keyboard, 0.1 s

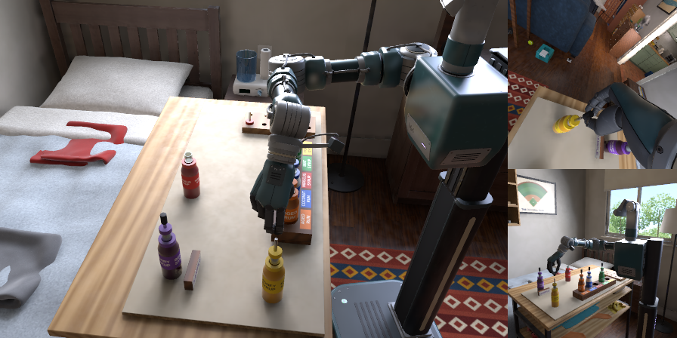R 61 671 644, 0 100 0, -32 0 -95, 6, tips 15 35 124, 24 57 126, 6 57 125, -10 43 56, -22 42 51. Base. Camera 934, 1 63 78, 100 -2 0

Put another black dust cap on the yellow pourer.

> f4 x6
